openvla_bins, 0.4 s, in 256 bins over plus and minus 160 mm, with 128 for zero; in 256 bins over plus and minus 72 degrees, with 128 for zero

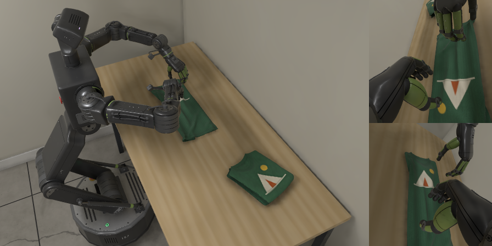R -59 -99 1705, 3 70 71, 8 -71 70, 57, tips 15 11 124, 21 83 125, 4 83 125, -13 84 122, -28 86 109. L -44 -232 1830, 4 71 70, -81 -39 44, 57, tips 15 -11 124, 21 -83 125, 4 -83 126, -13 -84 122, -28 -86 109. Base. Camera 1261, -3 -71 -71

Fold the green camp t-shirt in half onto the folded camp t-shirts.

119 118 157 127 112 111 153 128 128 128 128 128 128 128 128 128 128 128 128 128 128 128 158 150 125 129 143 144 153 128 128 128 128 128 128 128 128 128 128 128 128 128 128 128 128 128 128
